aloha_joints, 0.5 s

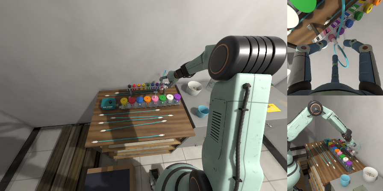R joints 12 32 97 61 29 -92, 639 -35 1010, 53 30 -79, 69 39 61, 50, tips 0 -33 147, 29 17 147, -28 16 146. Torso joints 303. Base. Head -6 50. Camera 47 202 1552, 64 -7 -77, -11 -99 0
[0.211, 0.560, 1.690, 1.058, 0.503, -1.598, 0.35, 0.000, -0.033, 0.147, 0.029, 0.017, 0.147, -0.028, 0.016, 0.146, 0.303, 0.000, 0.000, 0.000, -0.105, 0.872]

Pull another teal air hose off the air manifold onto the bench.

[0.282, 0.683, 1.406, 0.528, 0.855, -1.307, 0.35, 0.000, -0.033, 0.147, 0.029, 0.017, 0.147, -0.029, 0.017, 0.147, 0.303, 0.000, 0.000, 0.000, -0.106, 0.872]
